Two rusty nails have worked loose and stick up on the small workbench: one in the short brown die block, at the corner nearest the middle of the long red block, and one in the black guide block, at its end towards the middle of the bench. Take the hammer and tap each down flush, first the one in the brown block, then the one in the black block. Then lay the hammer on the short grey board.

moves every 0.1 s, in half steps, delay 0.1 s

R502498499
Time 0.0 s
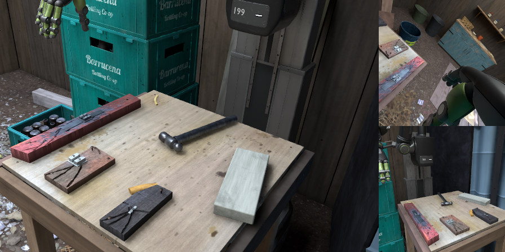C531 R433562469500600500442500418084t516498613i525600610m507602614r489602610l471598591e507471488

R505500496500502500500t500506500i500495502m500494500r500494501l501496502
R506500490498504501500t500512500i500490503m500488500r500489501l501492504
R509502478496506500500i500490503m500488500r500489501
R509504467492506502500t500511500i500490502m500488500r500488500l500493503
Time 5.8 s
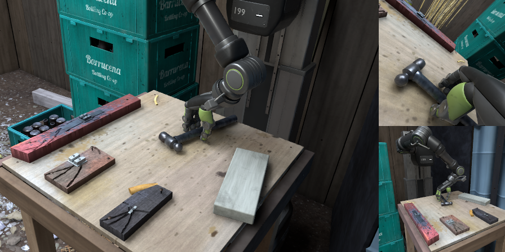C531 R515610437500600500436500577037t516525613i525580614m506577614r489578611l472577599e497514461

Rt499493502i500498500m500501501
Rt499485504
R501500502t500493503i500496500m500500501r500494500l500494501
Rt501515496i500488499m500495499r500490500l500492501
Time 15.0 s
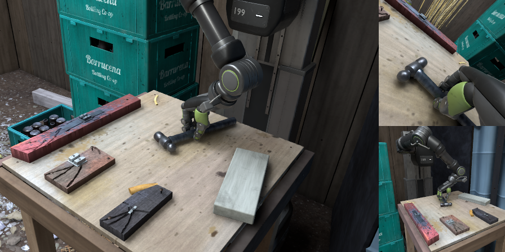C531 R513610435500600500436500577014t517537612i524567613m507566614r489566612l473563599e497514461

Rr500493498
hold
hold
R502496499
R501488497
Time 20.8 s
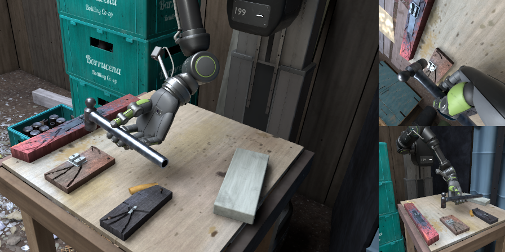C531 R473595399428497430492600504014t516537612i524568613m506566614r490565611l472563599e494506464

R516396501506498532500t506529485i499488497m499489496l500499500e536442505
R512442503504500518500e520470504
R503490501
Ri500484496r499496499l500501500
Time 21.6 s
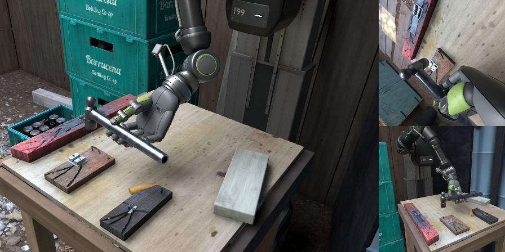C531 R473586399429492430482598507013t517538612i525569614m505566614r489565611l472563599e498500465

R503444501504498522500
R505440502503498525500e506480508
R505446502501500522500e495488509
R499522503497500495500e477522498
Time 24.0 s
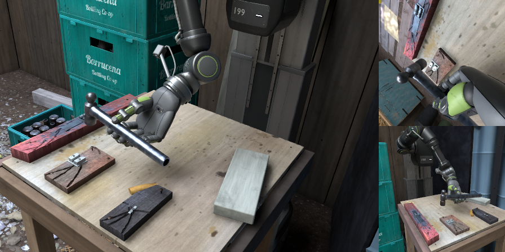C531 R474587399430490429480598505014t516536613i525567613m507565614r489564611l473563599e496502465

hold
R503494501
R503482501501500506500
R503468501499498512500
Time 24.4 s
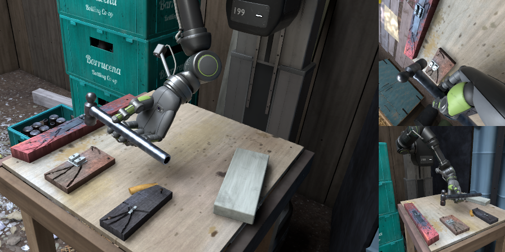C531 R474586399430490429480598505014t517536613i525567613m507565614r489564611l473563599e496501465

R505450502499498516500
R505440502498498519500
R504444500498498519500
R503478501497498508500
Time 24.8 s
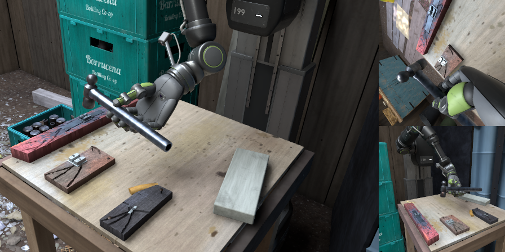C531 R474576400433481428469595504014t517536613i525567613m507565614r489564611l473563599e498497466

R495600503490500465500
R487714506482502424500e430618487
R493604508494502463500e472554491
R507378501509498542500e544430508
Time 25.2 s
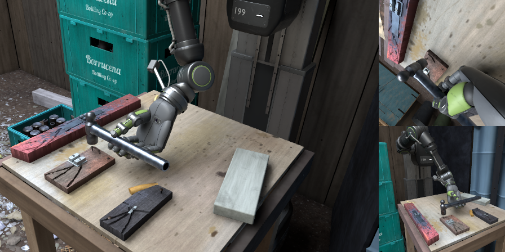C531 R473600400429495430496600496013t516535613i525565613m507565614r489565611l473564599e492507465

R519294498515498568500t507530484m499489495l500498500e567390515
R515378504511500541500t504529485i498484496r500499500
R499546503498502486500
R484696499485500432500r500498500l500501500
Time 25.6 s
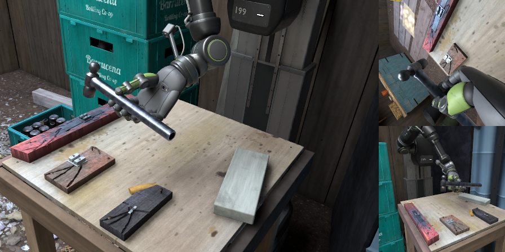C531 R475573400434478428466594503013t518537613i525567613m507565613r489564611l473563599e500494467

R486676504490502441500e446596488
R502468504503500512500e518478500
R517304499513498565500i499487497r500495499l500499500e568394512
R518332500511500557500e554414516
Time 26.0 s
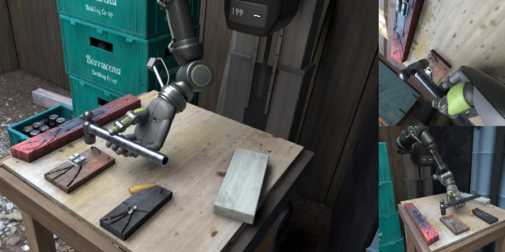C531 R473586399431486429481598499013t519536613i524567613m506564613r489563611l473563599e493505465

R506472504502502510500e510490502
R487642502490500451500e453576485
R481716502485500425500e429620485
R495560504498500481500m499490496r500499499l499501500e482532495
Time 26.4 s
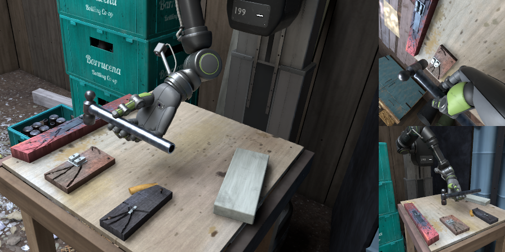C531 R473591400430490429487599498013t518537613i524568613m506564613r489562611l473563599e496501466

R512340501512500554500e554412512
R520302500513498565500r499495498l500499500e566394518
R512406503t501528486i500483496m500491497l500502500
R495582503494502474500
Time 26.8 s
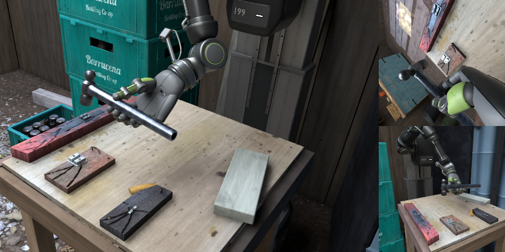C531 R475573400434479428467594503013t519537612i524568613m505564613r489562611l473562599e500495467

R482714500483502426500
R492658506490500445500
R505480506503500507500e511486499
R517396503508498531500t506531484i499491498l499497500e538436502
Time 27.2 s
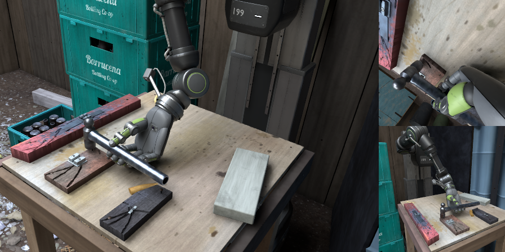C531 R472599400429494430495600497013t516536613i525565613m506564614r488564611l473564599e491510465

R512430501504500522500t503528485i499485496l499500500
R503482501
hold
R499498498500500500500
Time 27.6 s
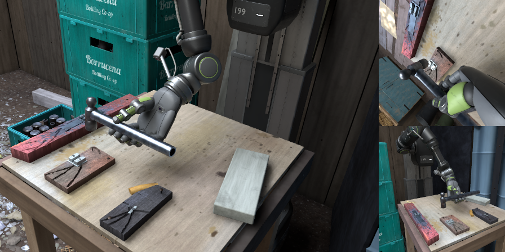C531 R474587400431487429482598500012t518538612i525568614m506565614r488563611l473562599e496502465

R503490501501500502500t501526486i498483496m500489496
R505478502503500507500
R505462502505500515500
R504446500508498523500
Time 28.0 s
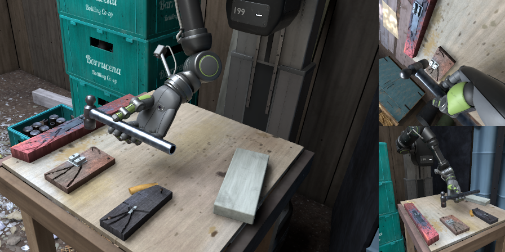C531 R474585400431486429479598501012t518538612i524569614m506565614r488563611l473562599e497501465

R504438500510498526500
R505444502509500524500
R503496501504502505500
R493626503493502457500e462568485
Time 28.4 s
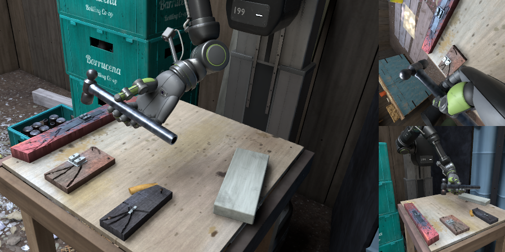C531 R475574400434480427464593507012t518538612i524569614m506565614r488563611l473562599e501496466

R486708507485502427500e435614484
R496564506497500479500e484532494
R510342498512498554500
R521300497514498567500
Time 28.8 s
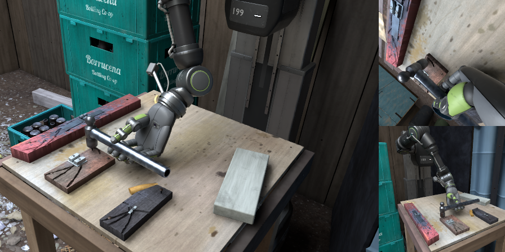C531 R473592400431491428484599503012t517537612i524568613m506564614r488562611l473563599e494508464

R515404504e518460514
R497552504497502484500e465536497
R483656501488502446500e435588489
R483704506485502430500e430614493
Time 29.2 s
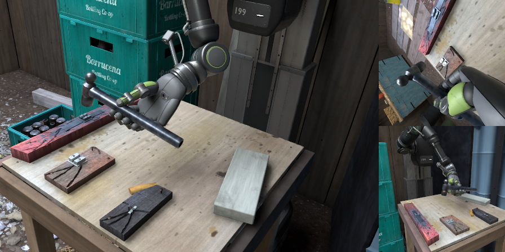C531 R475582400432485428472596506010t515539612i524567613m506563613r488561610l472563599e498498466

R497564504496500478500e479534499
R515356499510496549500e545420507
R522288499515496570500i500488497m499493497r501499500l499496500e564386514
R514372502510500544500i500483495m499493496l499500500e541436512
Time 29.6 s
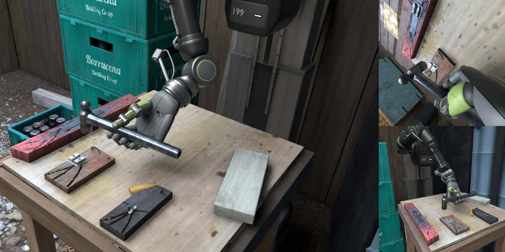C531 R474581399433484427471596505009t515539611i524568613m506562613r488559610l473564599e494504465

R496548502497502484500t505525488i499483496e488528493
R482704500485504430500m500494497r500499500e437614483
R486662504490502445500e451586490
R504438503506498522500e522462505
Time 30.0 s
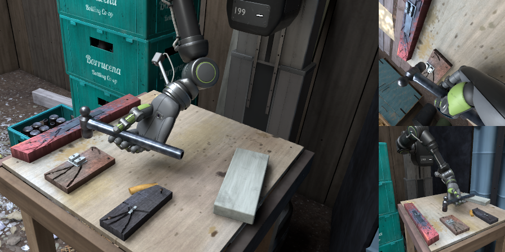C531 R473598400429495429490599503008t515540611i525568614m505561612r489559610l472563599e493506465

R519298498514496567500e562390515
R521346501511498550500e548424513
R504510505501502497500e498508496
R483678501487504440500e444596484
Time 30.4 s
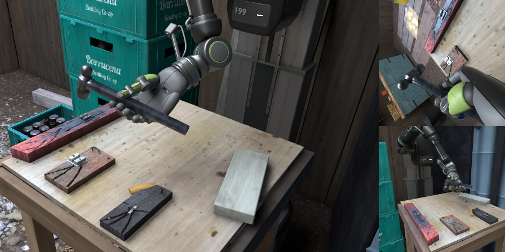C531 R476573400435480427463593508007t515540611i525568614m505560612r489559610l472563599e499495467

R482690504485504436500e441604488
R502494504502500504500t506523488i499482495m500497499r500501500e504494500
R516308497512496563500e560396514
R521326501511496557500
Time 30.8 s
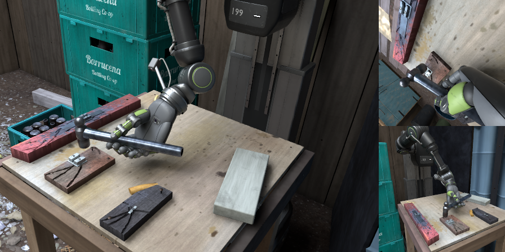C531 R473587399431488428478597504007t516542611i525569614m505560612r489559610l472563599e493507465

R507472506503500512500t505523488i498478494m500495498r500499500l500498500
R487648500490502451500
R481710502485504427500e436614486
R497540504498502487500e492516497
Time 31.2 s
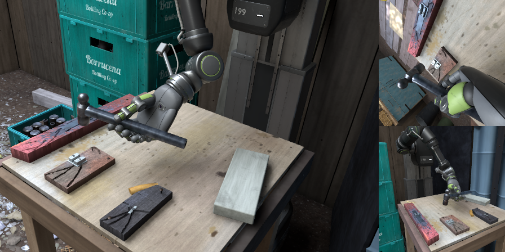C531 R474592400431491429484599503006t517542611i527569614m505558612r489559610l472562599e495502465

R515328499512498558500m500497499r500499500e556406511
R522306499514496562500i496480494m500499500e559398516
R512434506506500522500i496479494
R489616501493502461500
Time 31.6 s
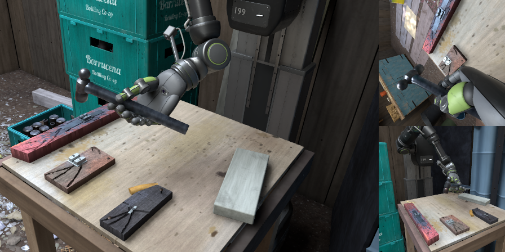C531 R476573400435480427463593508005t517542611i526568614m505557611r489558610l472562599e499496466

R478722501484504424500
R493584503493502472500e477544493
R512354501511496550500e553418508
R523296498515494568500t505522489m501498500r500499500e567390515
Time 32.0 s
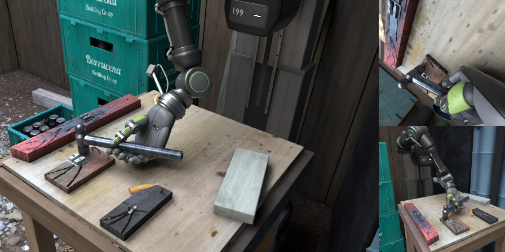C531 R473593400430491429485599503004t517542611i526568614m505557611r489558610l472562599e492510464

R515400504509500533500
R495578503494502474500
R480712500483504426500
R490658507490502445500m500499499r500501500
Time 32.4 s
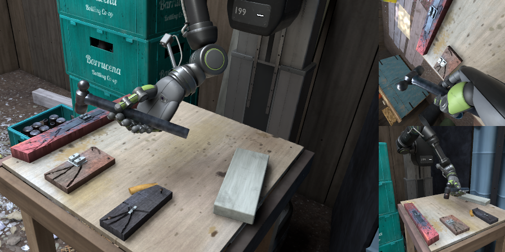C531 R474586400432487428477597504004t517542611i526567613m506556612r489557610l472562599e498499466

R506478504503500507500e513486498
R518392500507498534500e540436501
R513426500504498522500
hold
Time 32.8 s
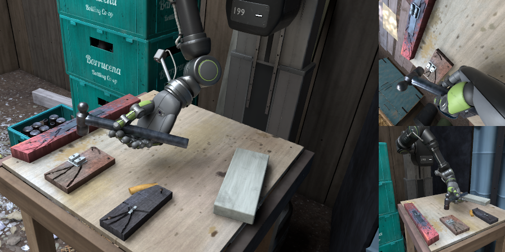C531 R475587400431488429479598504003t517542611i526567613m506555611r489557610l472562599e495504465

R496498497501500502500
hold
R503496501
R504490505
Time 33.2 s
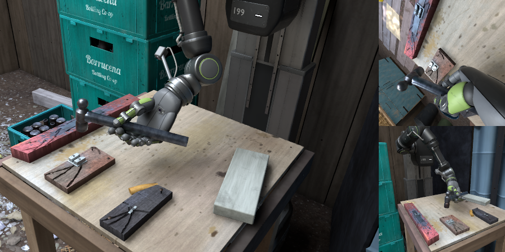C531 R474587400431488428478597505003t517542611i526567613m506555611r489558610l472562599e496503465

R505478506502500504500
R504464509503500505500
R507446514503500507500
R509438518503500507500
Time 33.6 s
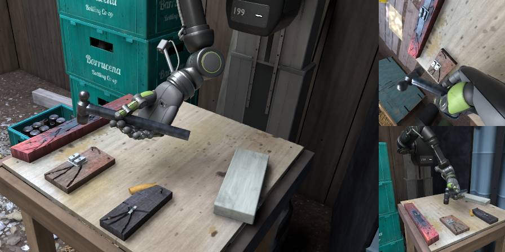C531 R475582401432487428476597506003t517542611i526567613m506555611r489558610l472562599e496500466

R508444516503500507500
R503496512501500493500
R496626506495500452500t505521489r500499500l501500500e452560492
R490710507494500426500e426612489
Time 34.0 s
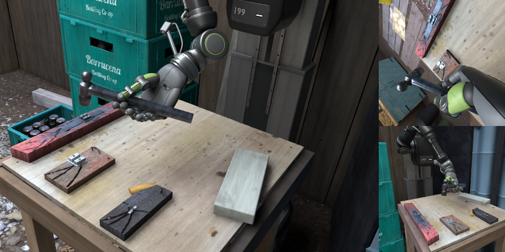C531 R476578404432490428479598507003t517542611i526566613m506555611r489558610l472562599e496493470

R495564504499500478500e482530495
R508346498505500553500e560416509
R518306500507500565500t505523489i497484495r500501500l499499500e573398514
R513404505l499499500
